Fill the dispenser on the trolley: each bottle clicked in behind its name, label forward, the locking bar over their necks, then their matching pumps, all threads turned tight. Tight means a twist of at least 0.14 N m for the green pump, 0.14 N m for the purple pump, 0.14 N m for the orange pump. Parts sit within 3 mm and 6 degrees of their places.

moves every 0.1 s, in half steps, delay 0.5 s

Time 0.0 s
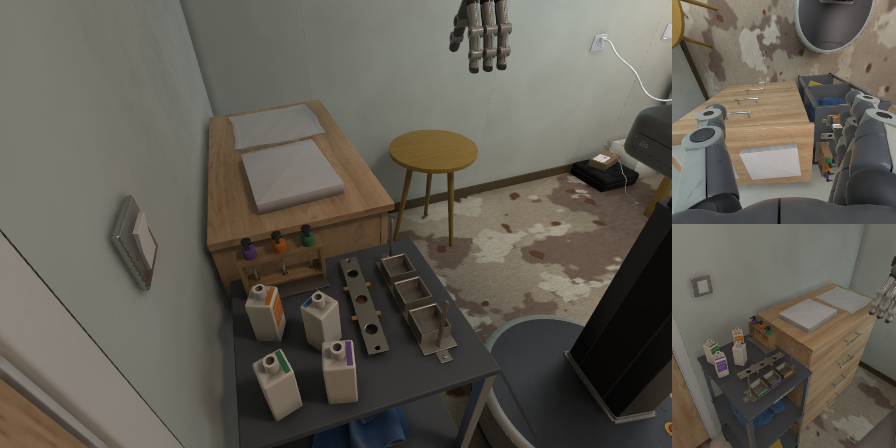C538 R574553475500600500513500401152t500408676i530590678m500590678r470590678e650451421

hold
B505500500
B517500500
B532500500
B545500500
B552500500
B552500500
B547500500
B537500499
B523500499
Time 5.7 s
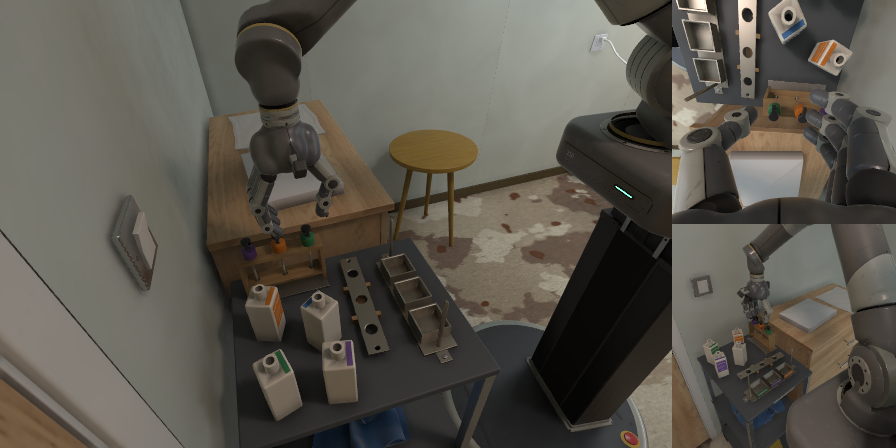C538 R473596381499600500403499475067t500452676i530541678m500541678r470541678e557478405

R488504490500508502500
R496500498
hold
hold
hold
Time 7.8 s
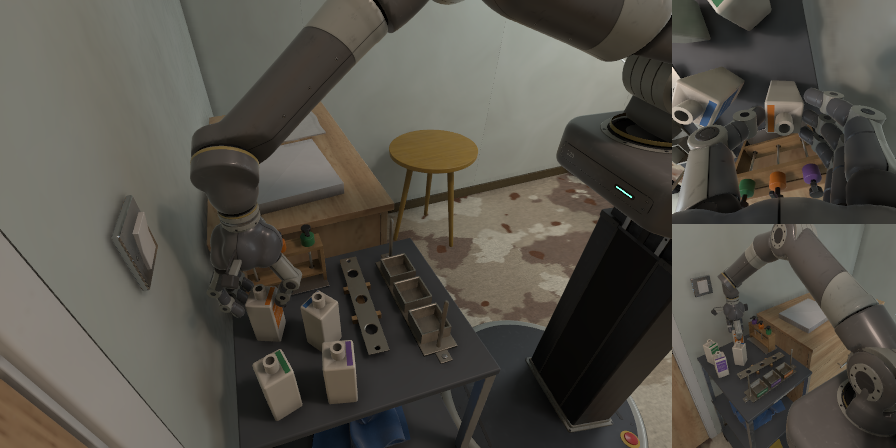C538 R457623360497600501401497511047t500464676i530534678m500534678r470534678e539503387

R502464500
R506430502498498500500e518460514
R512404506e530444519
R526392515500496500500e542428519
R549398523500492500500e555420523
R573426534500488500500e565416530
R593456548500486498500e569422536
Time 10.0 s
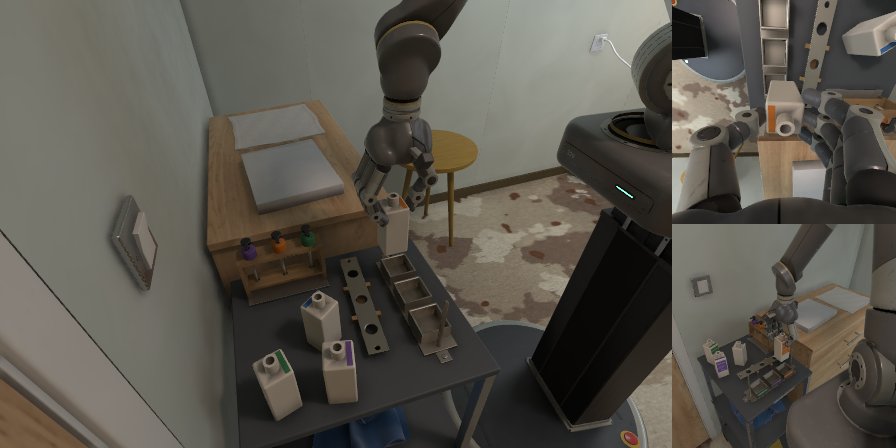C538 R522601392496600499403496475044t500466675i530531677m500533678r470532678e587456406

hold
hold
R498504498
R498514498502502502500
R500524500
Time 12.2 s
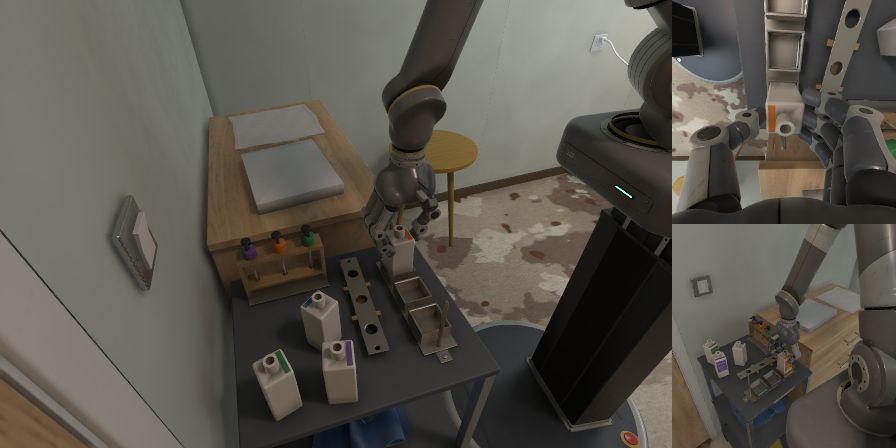C538 R525621394496600500403496474044t500466675i530531677m500533678r470532678e573465407

R500512500
R500502500
R500496500
R500490500
R500488500
R500488500
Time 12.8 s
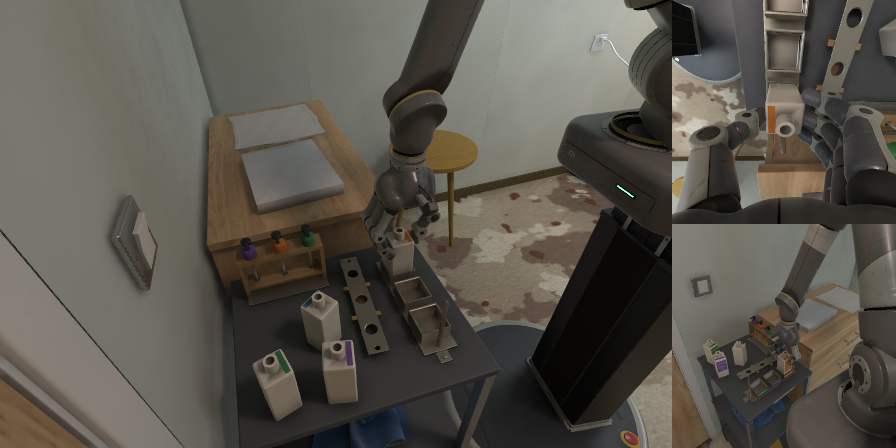C538 R525622394495600500404495474044t500466675i530531677m500533677r470532677e571466407

R500486500
hold
hold
R500494500t500513496i500494498m500493498r500494498
R500496500t500501500i500501500m500501500r500501500
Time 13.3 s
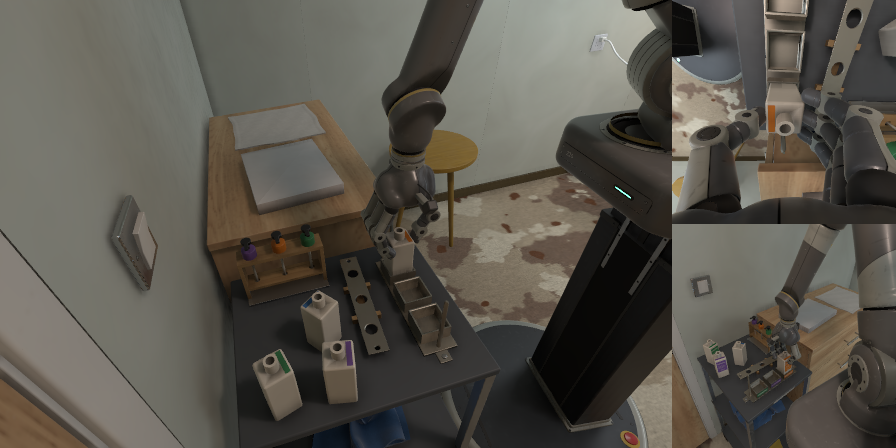C538 R525622394496600500403496474044t500466675i530531678m500533678r470532678e572465407

R500496500t500499500i500502500m500502500r500502500
Rt500498500i500503500m500503500r500503500
Rt500497500i500504500m500504500r500504500
Rt500494500i500507500m500506500r500507500
Rt500493500
Rt500496500m500503500
Ri500502500
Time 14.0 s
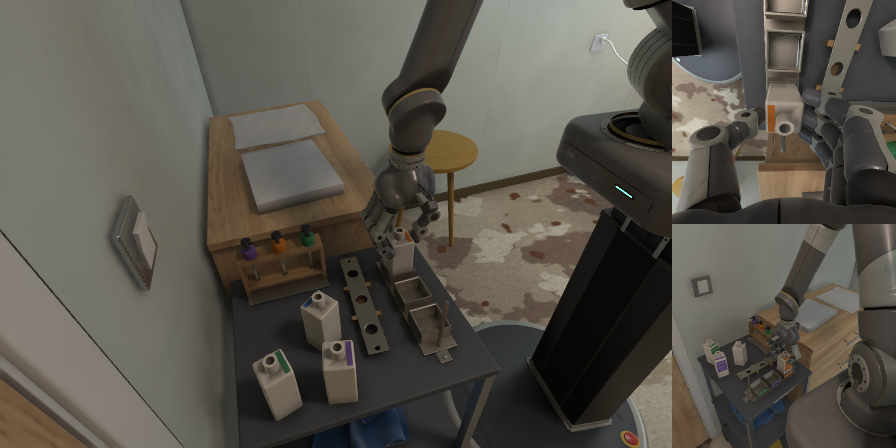C538 R525621394496600500403496474048t500464676i530532678m500535678r470533678e572465407

R502488500
R500472500t500498500i500503500m500502500r500502500
R496452496
R490440488500498500500
R471446463500496500500
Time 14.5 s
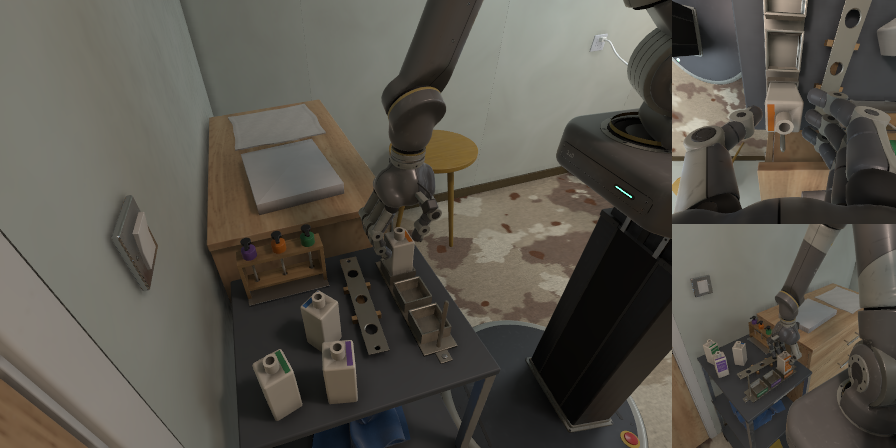C538 R525621394496600500403496474060t500457676i530539678m500540678r470540678e572465407

R449464437500492498500
R432482420500490498500
R426494414500490498500
R428498412500490500500
R428500412500490500500
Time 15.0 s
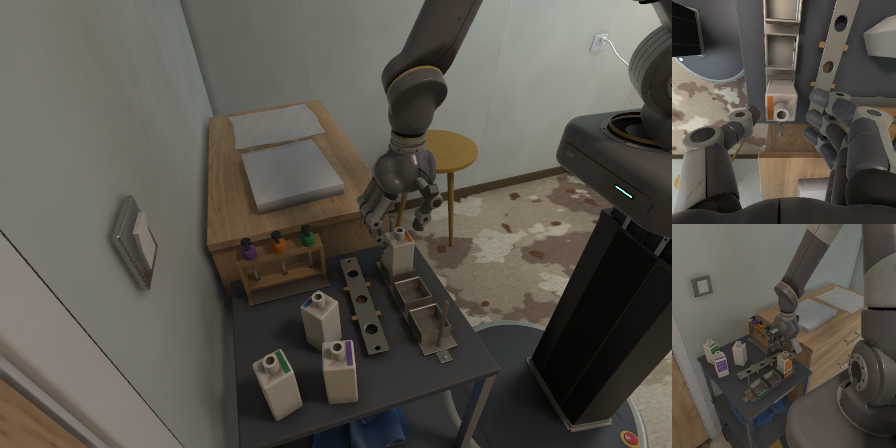C538 R524611393495600500404495474063t500456676i530542678m500542678r470542678e580460407

R426500410500490500500e443542473
R426500412498490500500
R426500412498490502500
R428500412500488502500
R428500410500488502500
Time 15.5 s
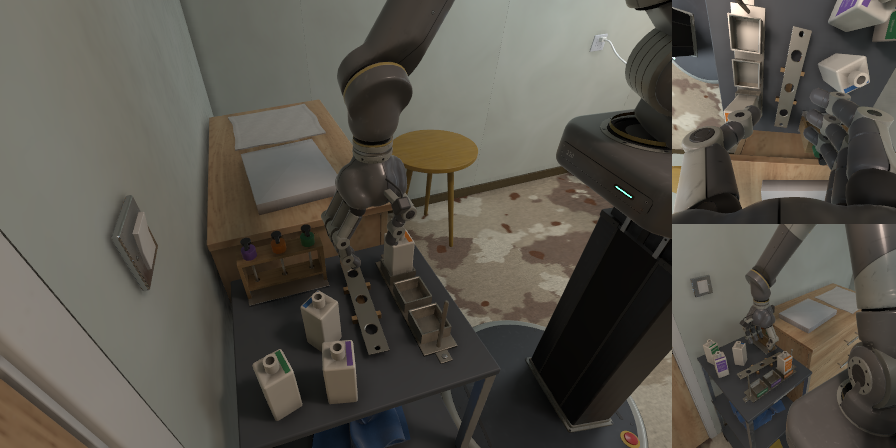C538 R506606372497600500406497466063t500456676i530542678m500542678r470542678e570465400

R426500412498490502500
R430500420498492502500
R438500427500492502500
R455500443500492502500
R471500465
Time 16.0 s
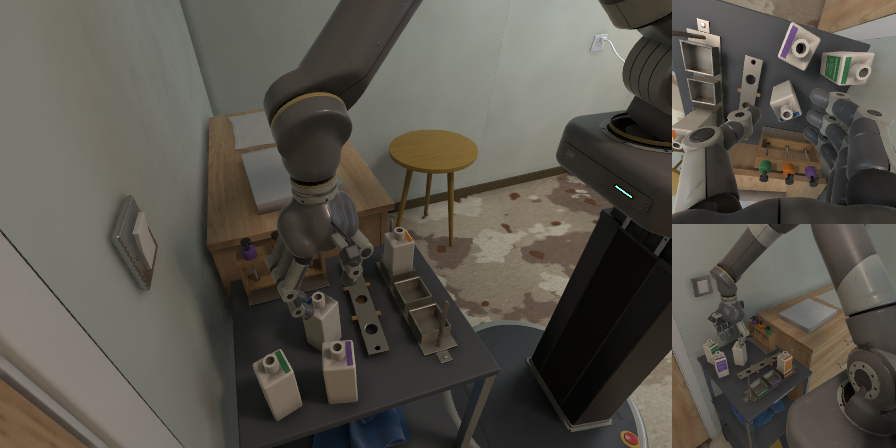C538 R486606347498600500410498456063t500456676i530542678m500542678r470542678e555478390

R486500484
hold
hold
hold
hold
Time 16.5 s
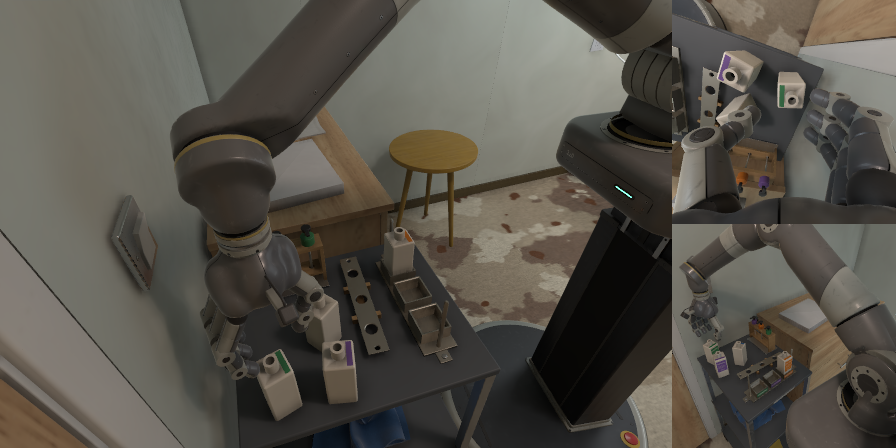C538 R469606326498600499414498449063t500456676i530542678m500542678r470542678e544495376

R502516502
R504536502
R502558502
R500568500498498500500t500504500i500496500m500496500r500496500
R500560500t500512500i500488500m500488500r500488500
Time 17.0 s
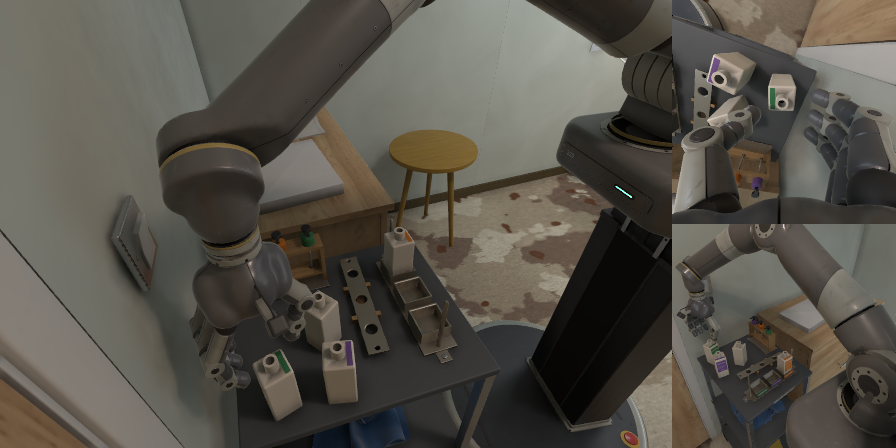C538 R467606324497600499414497448063t500456676i530542678m500542678r470542678e544496374

R500540502500500500500t500512500m500488500r500488500
R500518502t500501500i500499500m500499500r500499500
R502504500t500506498i500499499m500498499r500499499
Rt500515495i500494498m500492497r500495498
Rt500525492i500488497m500486497r500488497
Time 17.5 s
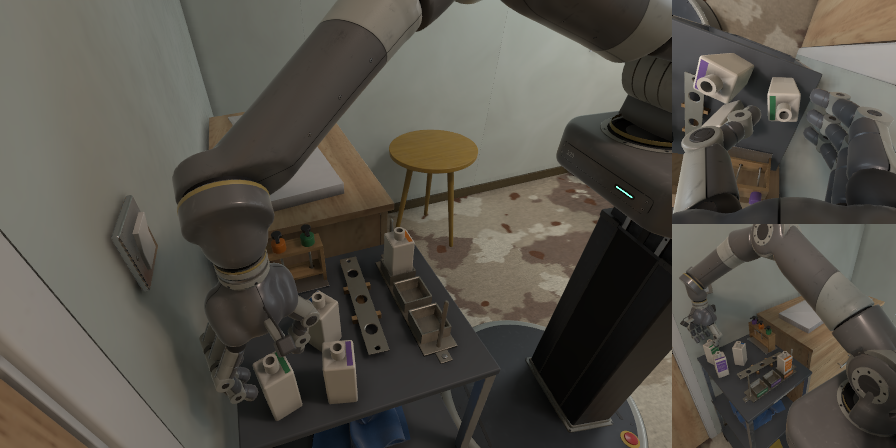C538 R467618324497600498415497448062t500456676i530542678m500542678r470542678e541502374

Ri500488498m500486497r500488498
Rt500524492i500487497m500485496r500487497
Rm500484496
hold
hold
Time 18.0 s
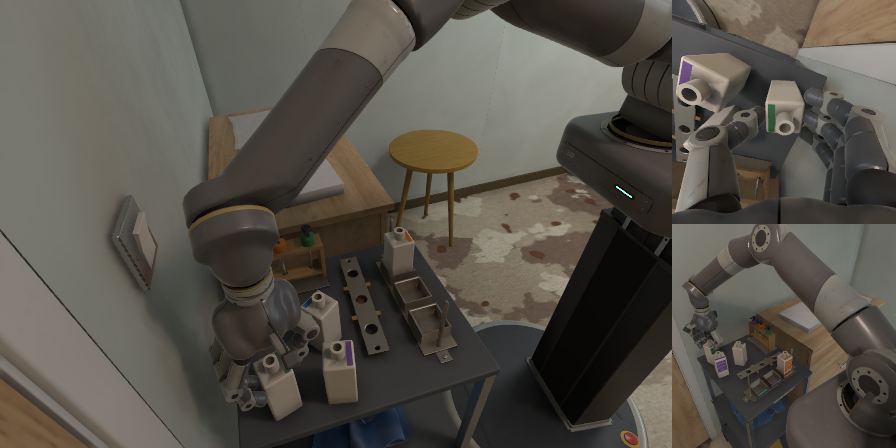C538 R467623324498600499415497448046t500465675i530534677m500534678r470533677e540505373

R500496500
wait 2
R500498500
hold
R500488500
R500472500
R502444502
R506410504e520454516
R510386506500502500500
R520378510
R534384515500504498500
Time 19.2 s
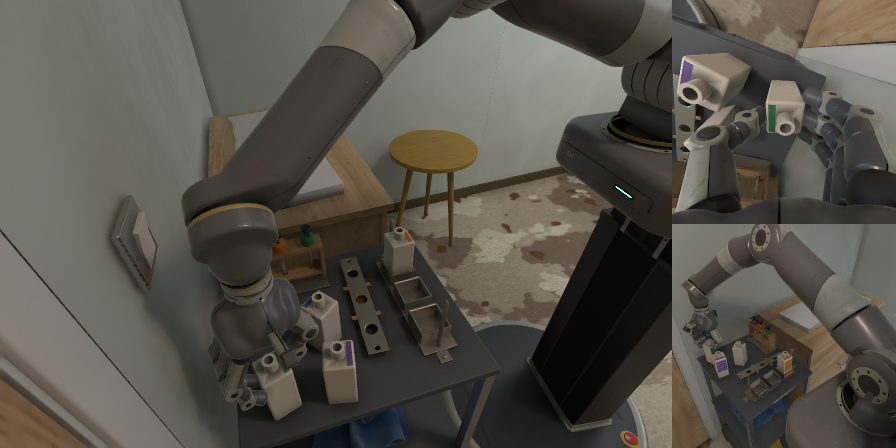C538 R467622324497600499415497448044t500467675i530532677m500534678r470532677e540504373

R553394527500506498500
R575422538500508500500
R597458548500512498500
R607486554502514498500
R611496555502512498500
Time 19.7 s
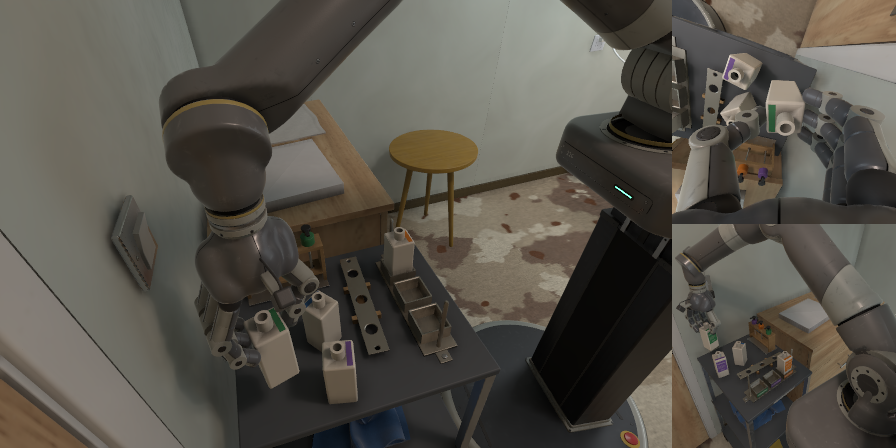C538 R470595326497600498414496449044t500467675i530532677m500534678r470532677e547490377

R613498555500512498500
R615498557500514498500e587446526
R613502555500514496500
R609510555502512496500
R597536548502512498500
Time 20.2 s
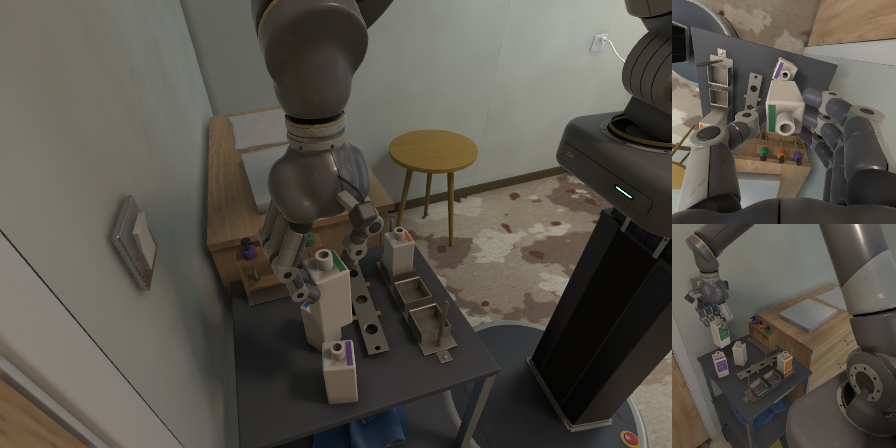C538 R494582337496600498409496458044t500467675i530532677m500534678r470532677e567468386

R577570538500510498500
R553596527500506498500
R528606515
R516590506500502498500
R508562502
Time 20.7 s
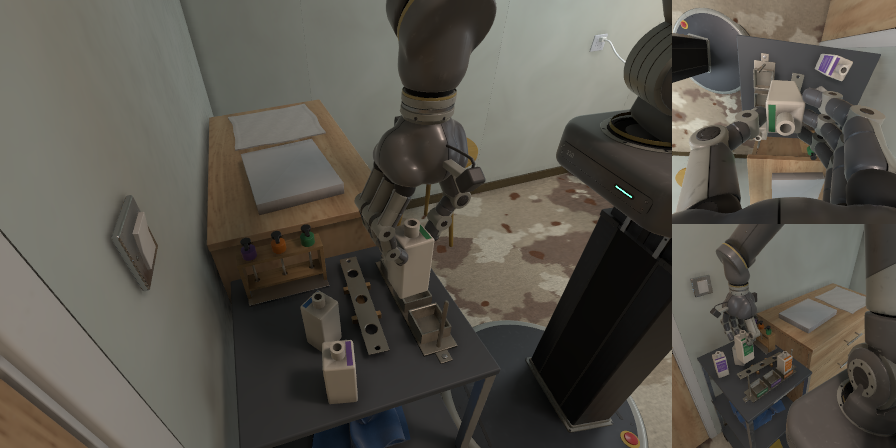C538 R525584352496600499405496469044t500467675i530532677m500534678r470532677e592453391

R502532502
R502510500
R500500500
hold
hold
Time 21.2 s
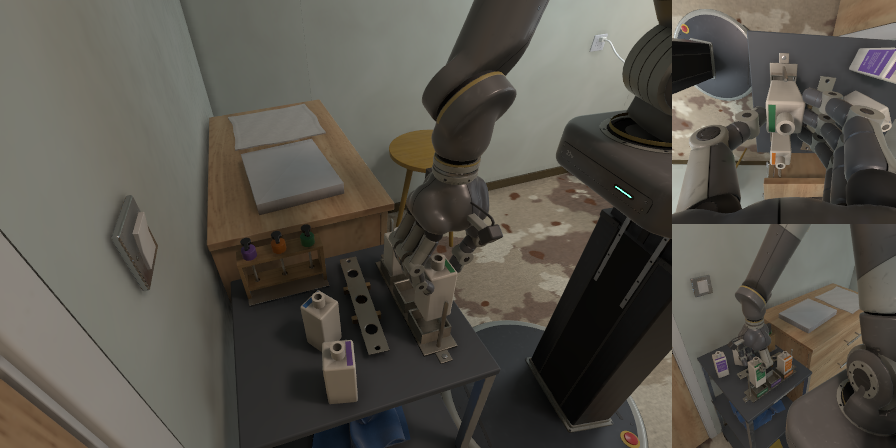C538 R535609357498600499404497473044t500467675i530532677m500534678r470532677e584457390

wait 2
R500506500500500502500
R498514500500498502500
R498524500
R498532502500500502500
R500528502
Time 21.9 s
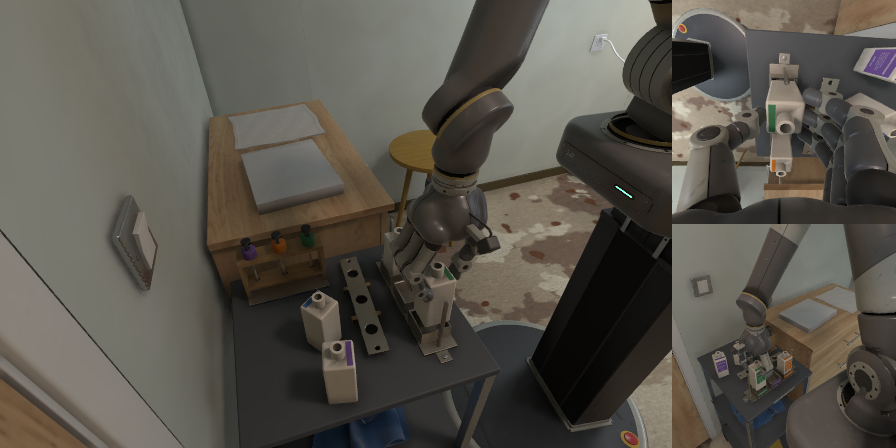C538 R535611357497600499404497473044t500467675i530532677m500534678r470532677e580459389

R502518500
R502508500
hold
hold
R500498500
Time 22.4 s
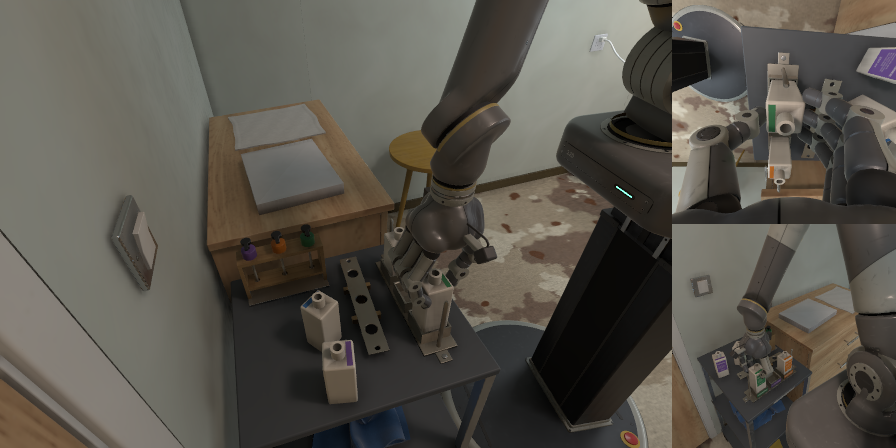C538 R535617358496600499404496473044t500467675i530532677m500534678r470532677e576461387

hold
hold
hold
R500500500
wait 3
R500504500
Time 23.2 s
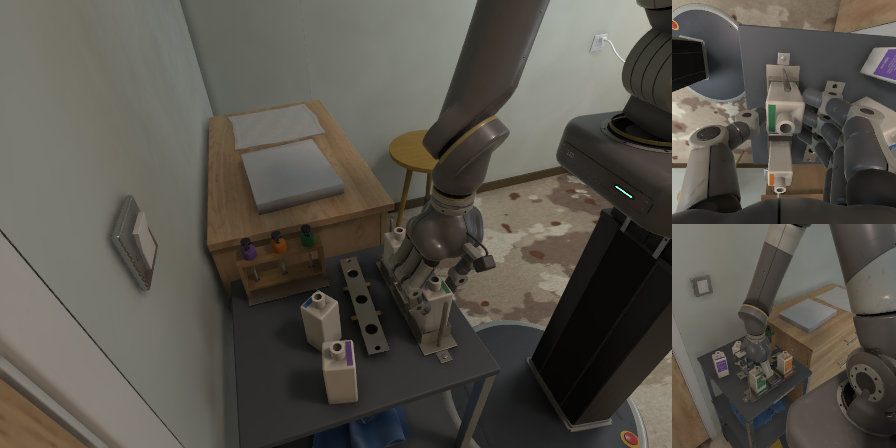C538 R535620357496600499404496473044t500467675i530532677m500534678r470532677e574463385

R500510500
R500516500
R500518502
R500522502t500523494i500487497r500487497
R500526502t500524493m500485497
R500526502
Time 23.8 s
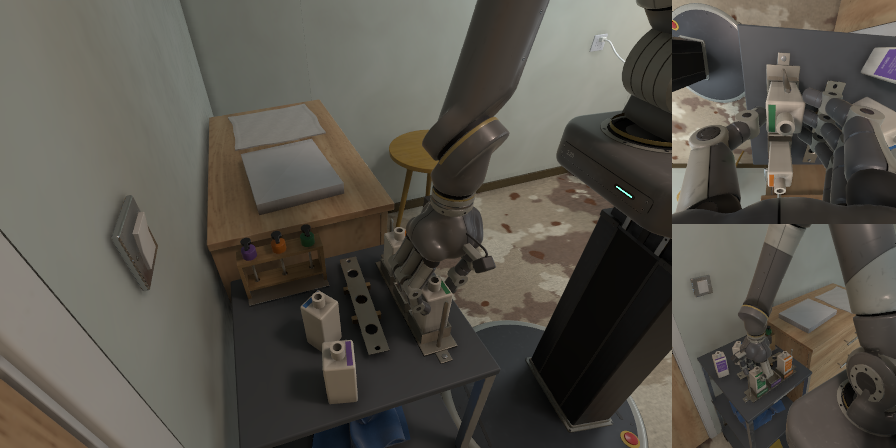C538 R535621357496600499404496473044t500467675i530532677m500534678r470532677e573463385

R498524502
R498516502
R500506502
R500498502
R500494502
R500492502
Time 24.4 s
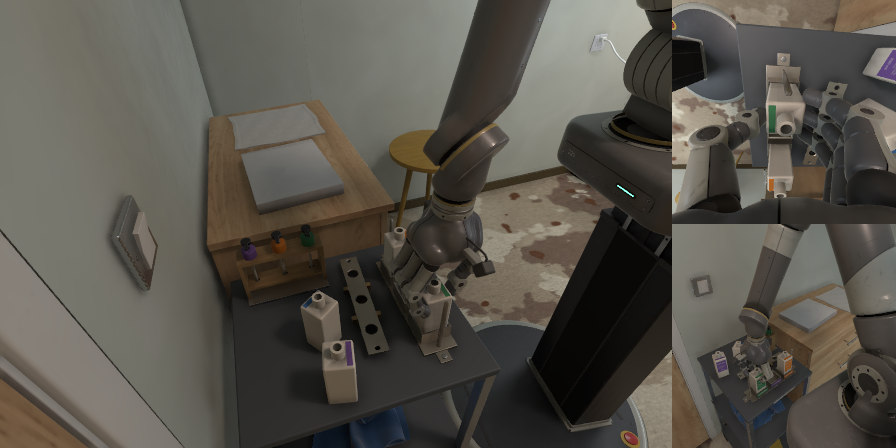C538 R535622357495600499404495473044t500467674i530532677m500534677r470532677e571464384

R498490502
hold
hold
R498496502t500513497i500494499m500493499r500494499
R498498502t500500499i500501500m500500501r500500501
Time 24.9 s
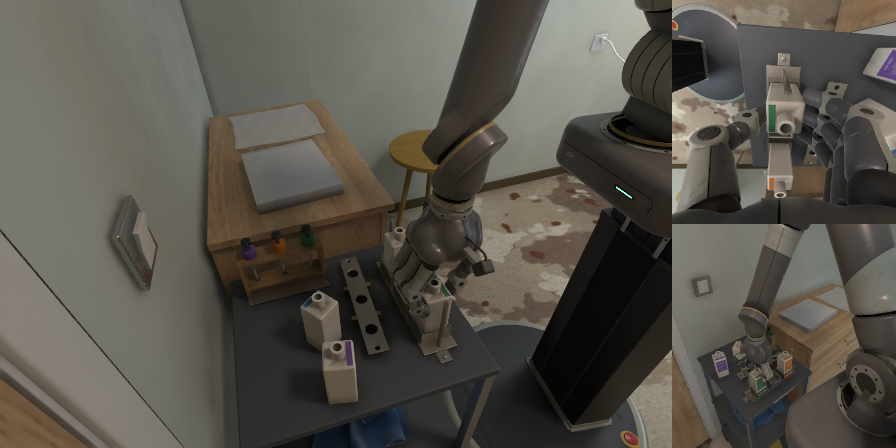C538 R535622357496600499404496473044t500467675i530532677m500534678r470532678e572464385

R498500502t500499500i500502500m500502500r500502500
Rt500497500i500503500m500503500r500503500
R500500502t500497500i500504500m500504499r500504499
Rt500494500i500506500m500505500r500507500
Rt500493500
Rt500495500m500502500
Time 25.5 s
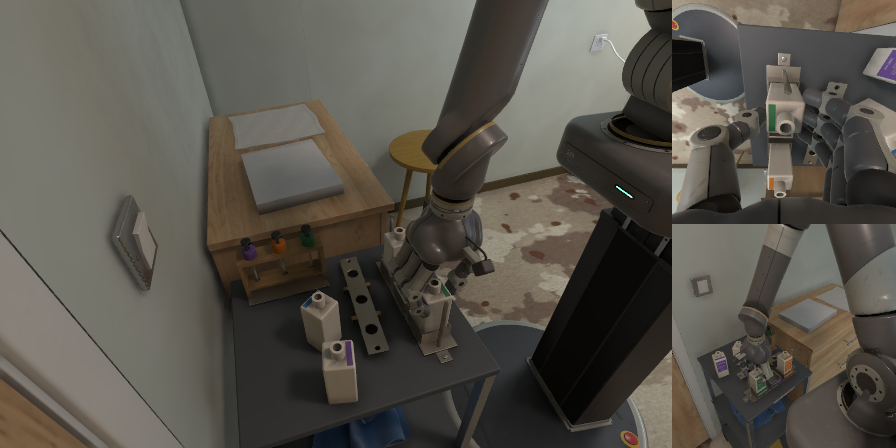C538 R535622357496600499404496473046t500466675i530533678m500535679r470532678e572464385

R500488500
R500474500t500497500i500503500m500502499r500503500
R498454496m500502500
R490440492500502498500m500502500e539476525
R465446477500506498500e518490516
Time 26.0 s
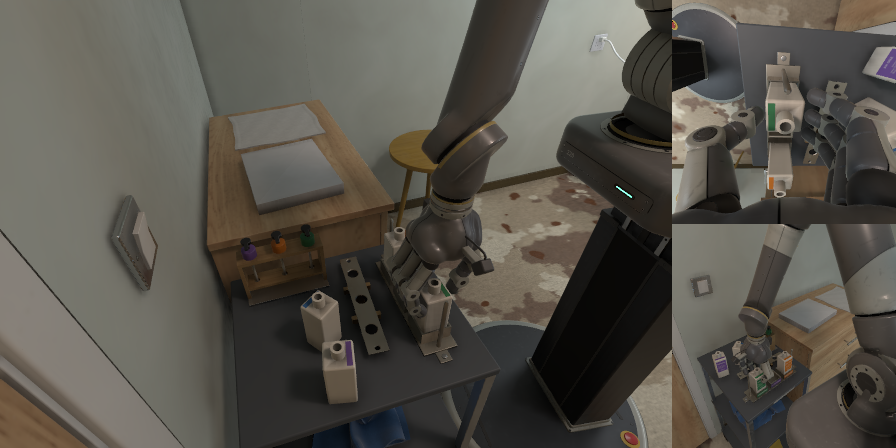C538 R535622358496600499404495473057t500460675i530539678m500540678r470539678e572464385

R437462459500510500500e488508496
R417480442502512498500
R406492436502512498500
R404498436500514500500
R406500436500514500500
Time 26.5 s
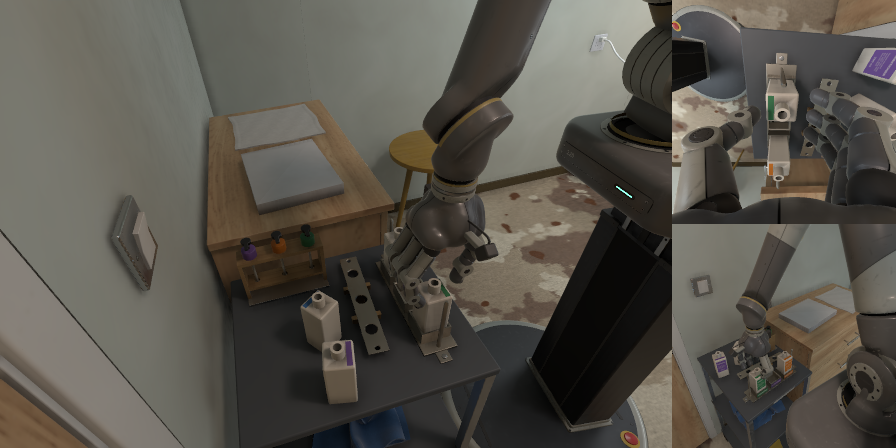C538 R534612357496600499404496474063t500456675i530542678m500542678r470542678e579459388

R411500440500514502500
R417502444500512502500
R439500457498508502500
R461500475498506502500
R482498488
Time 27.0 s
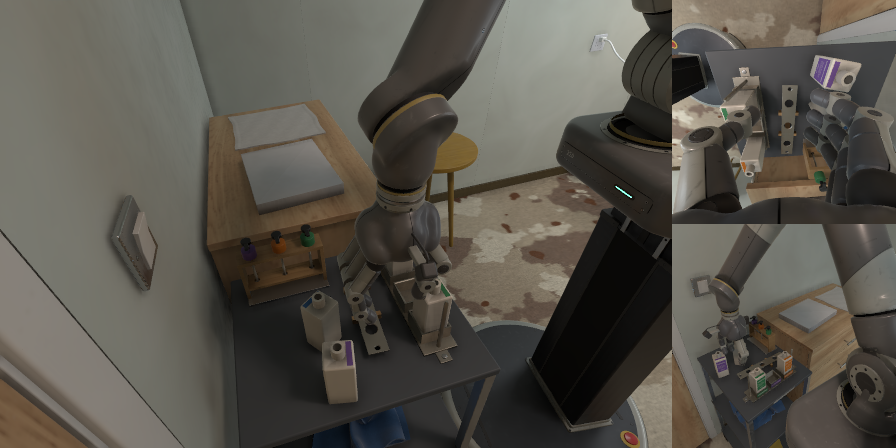C538 R512607342497600500401497485063t500455675i530542678m500542678r470542678e569466383

hold
hold
hold
hold
R500516500
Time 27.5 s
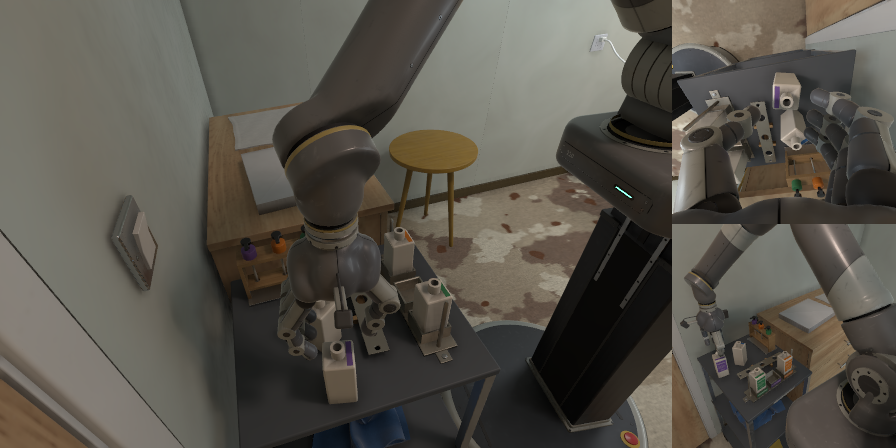C538 R493607329498600500400498495063t500455675i530543678m500542678r470542678e558477375

R500536500
R500558500
R500568500t500504500i500496500m500496500r500496500e472536495
R502558500t500512500i500488500m500488500r500488500
R500538500m500488500r500488500
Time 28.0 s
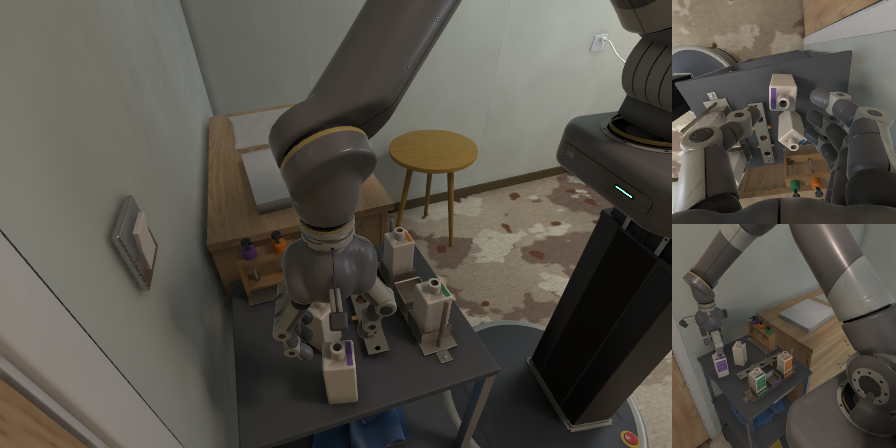C538 R492607329497600500400497495063t500455675i530542678m500542678r470542678e558477375

R500518500t500507500i500494500m500494500r500494500
Rt500505499m500498499r500498499
Rt500514496i500495499m500493498r500495498
Rt500523492i500490497m500487496r500489497
Rt500524492i500489497r500489497
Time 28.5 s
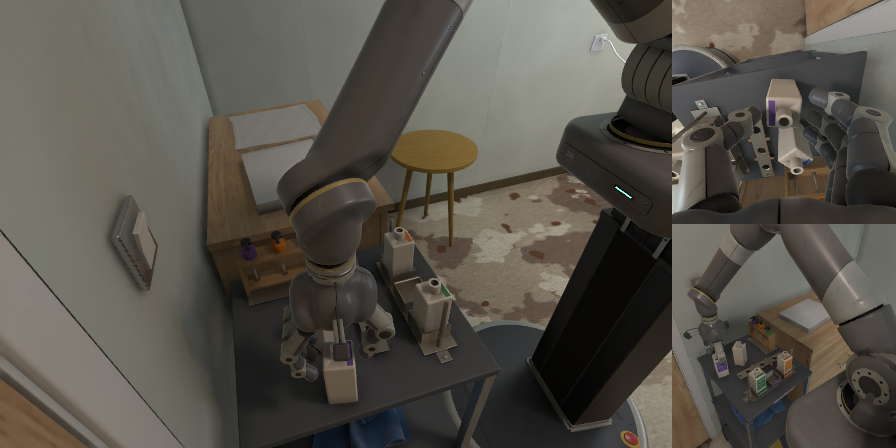C538 R492621329497600500400497495057t500459675i530539678m500539678r470539678e552485373

Rt500525492i500488497m500484496r500487497
R500498500
R500484500
R500462502
R504426504500498500500
R508394510
R516382520500498500500
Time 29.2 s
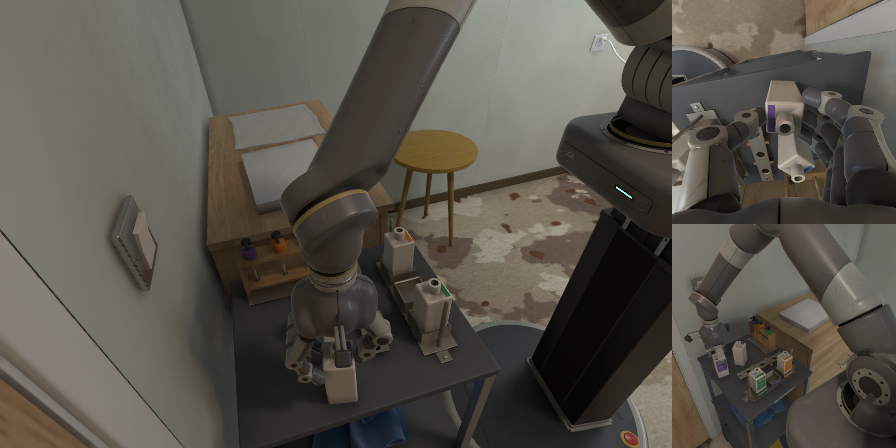C538 R492623329497600500400497495044t500466675i530531677m500533678r470532677e551486373

R527386533500496500500
R543410555500492498500
R560438577500490498500
R572468592500488498500
R576488598502488498500
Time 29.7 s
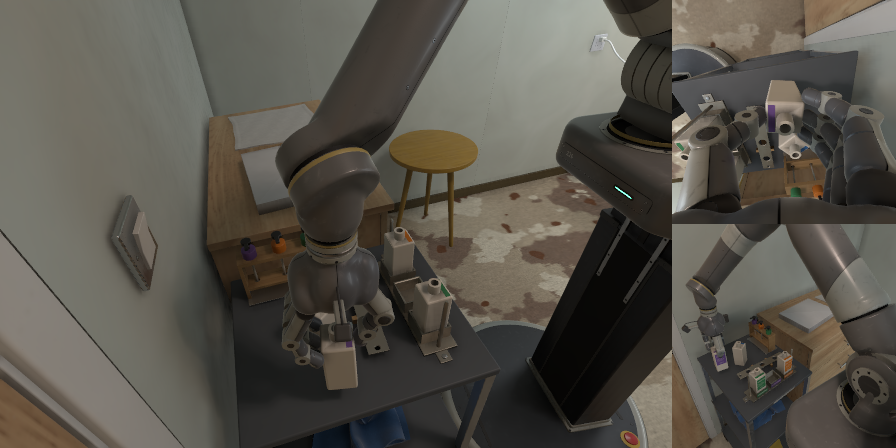C538 R493609330496600500400496494044t500466675i530531677m500533678r470532677e558478376

R578500598502488498500
R578506596500488498500
R574526590500488498500
R562552581502490498500
R543582557502492498500
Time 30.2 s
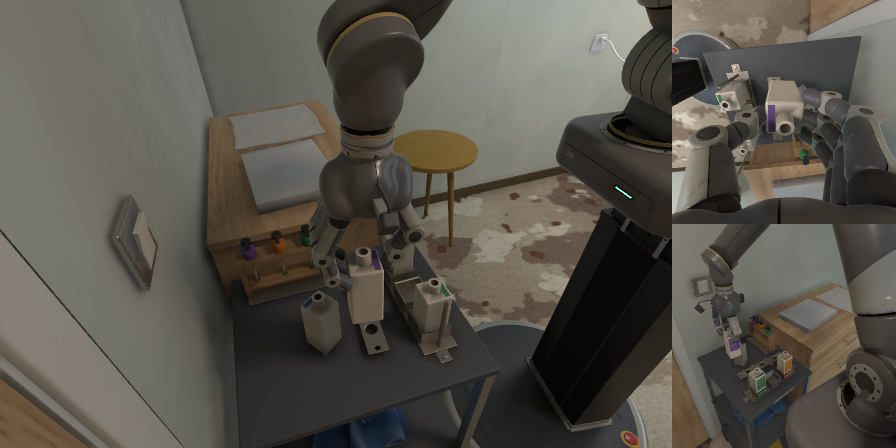C538 R506588346496600499401496486044t500466675i530531677m500533678r470532677e578460387

R525594531e438526519
R510576514
R504548504
R502520498
hold
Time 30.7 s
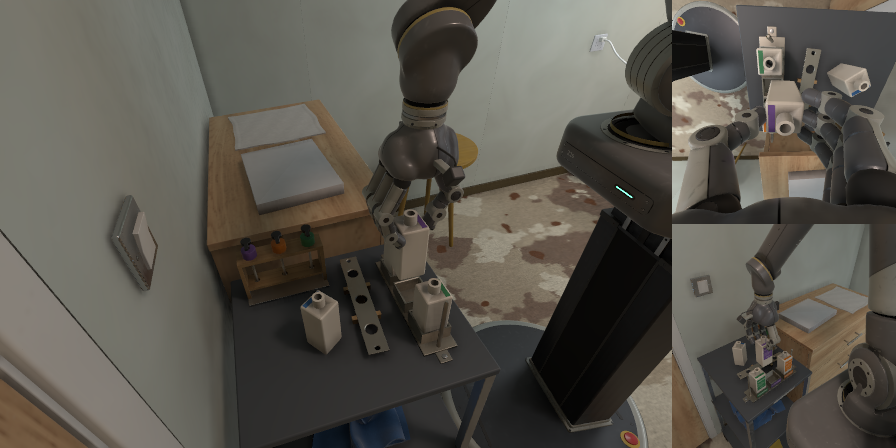C538 R526594371496600499403496475044t500466675i530531677m500533678r470532677e592453395

hold
hold
hold
R500506500
R500514502500500502500
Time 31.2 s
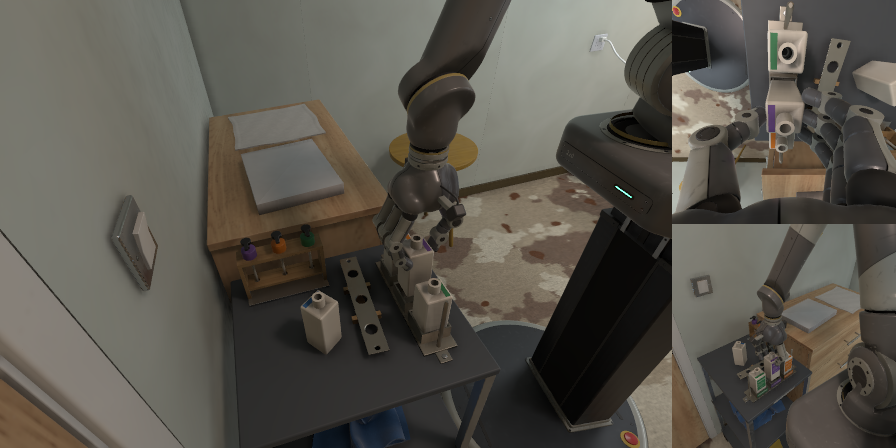C538 R530612376497600499404497473044t500466675i530531677m500533678r470532677e580459397

R500524502
R502528500
R502524498
R500518500
R500508500
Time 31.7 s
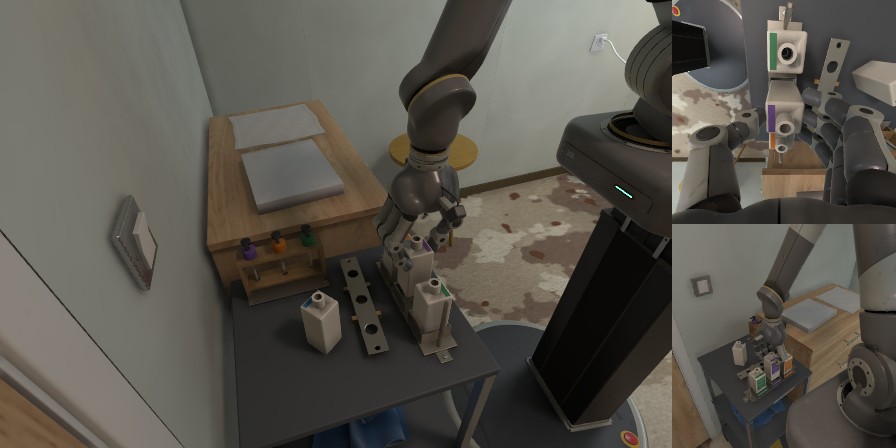C538 R530612376497600499404497474044t500466675i530531677m500533678r470532677e579459397

hold
hold
hold
R500504500
R500510500
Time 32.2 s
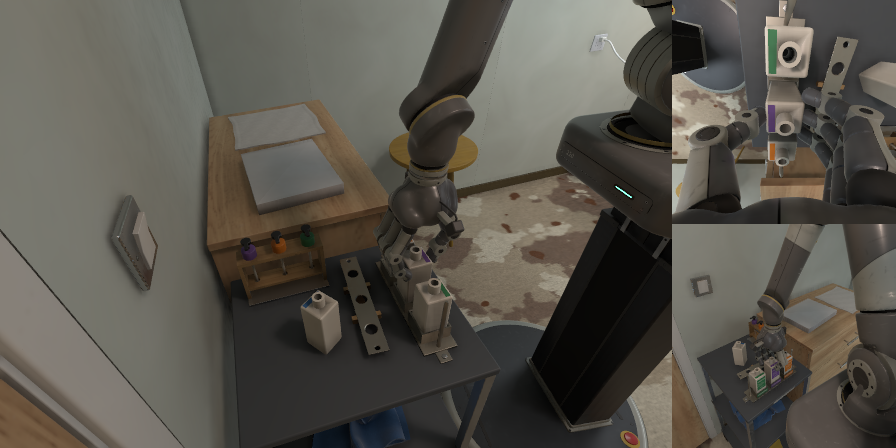C538 R530619376496600499404496473044t500466675i530531677m500533678r470532677e574462395

R500516500
R500520500
R502520502t500523493i500488497
R500524502t500524493m500485497
R500524502
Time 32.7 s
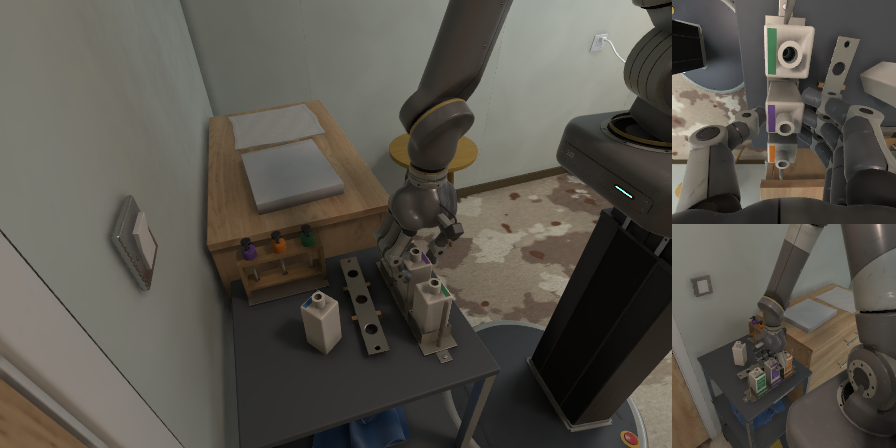C538 R530620376496600499404496474044t500466675i530531677m500533678r470532677e573463395

R500522502
R500512502
R500504502
R500496502
R500492502
R500490502
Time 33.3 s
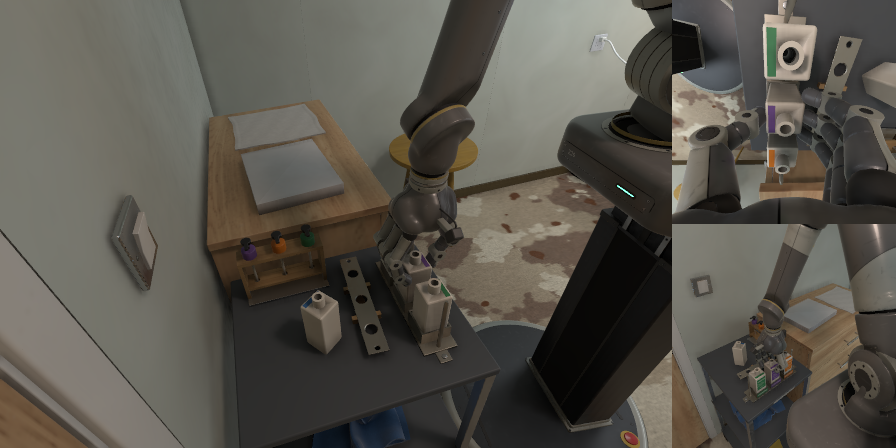C538 R530622375495600499404495474044t500466674i530531677m500533677r470532677e571464394

R500488502
hold
hold
R500494502t500512497i500494499m500492499r500493499
R500496502t500499500i500499500m500499500r500499500
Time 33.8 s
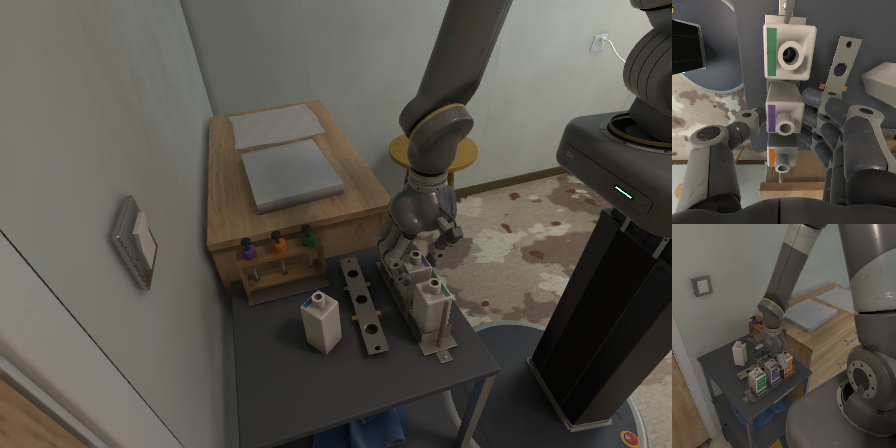C538 R530622376496600499404496473044t500466675i530532677m500534678r470532678e572464394

R500498502t500498500i500501500m500501500r500501500
Rt500497500i500503500m500503500r500503500
R500498502t500497500i500504500m500504500r500504500
Rt500494500i500507500m500506500r500507500
Rt500494500m500504500r500505500
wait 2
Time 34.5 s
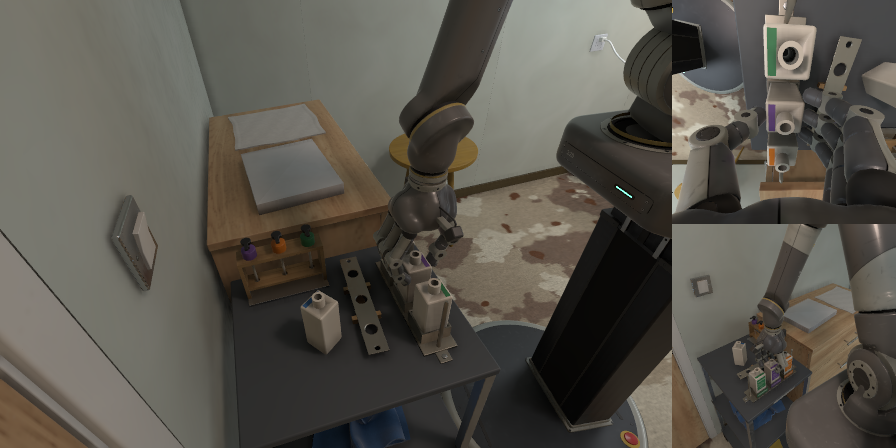C538 R530621376496600499404496473048t500464676i530533678m500535679r470534678e572463394

R500490500r500501500
R500474500500502500500t500498501i500501500m500501500r500502500
R496450498500512500500t500490501i500510500m500510500r500510500
R492430498500528500500t500489500i500511500m500511499r500511500
R484436498500552500500
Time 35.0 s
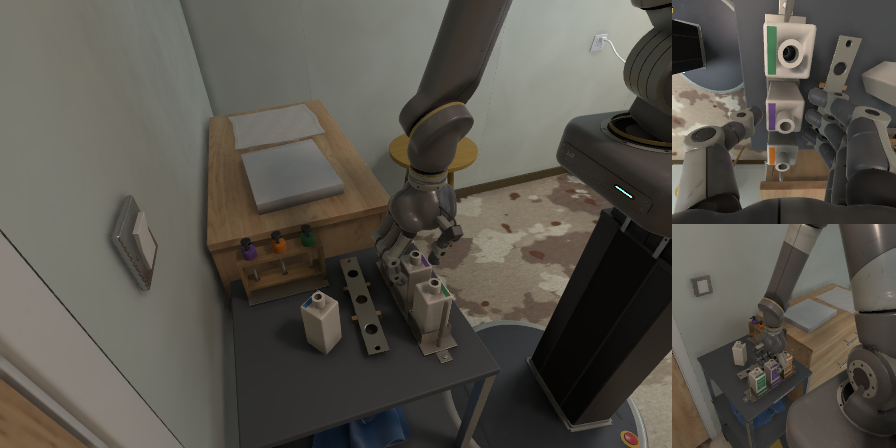C538 R530621376496600499404496474059t500458675i530540678m500540679r470540678e572463395

R476458499500576500500
R470480497500592500500m500502500r500502500
R468494497500596500500
R470500499502598502500
R470500499502598502500e481512472
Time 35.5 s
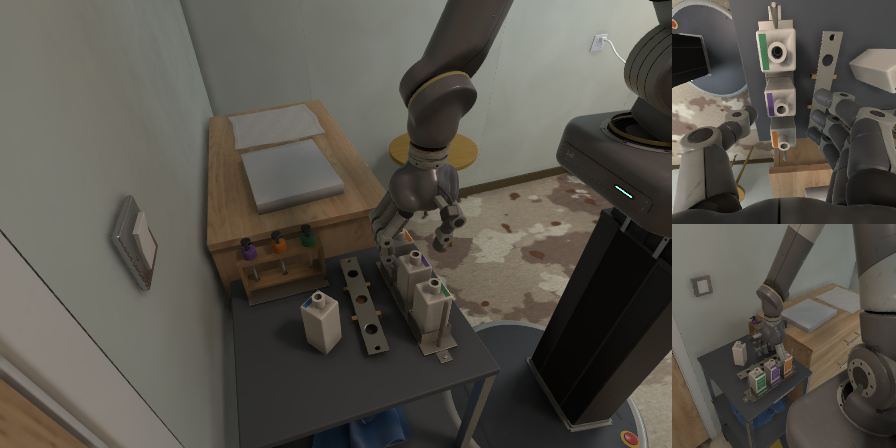C538 R528609376495600500401495489076t500450676i530549678m500549678r470549678e581458395

R468500497502596502500
R468500499502596502500
R470500499502596502500
R470500497502596500500
R468500497502598500500
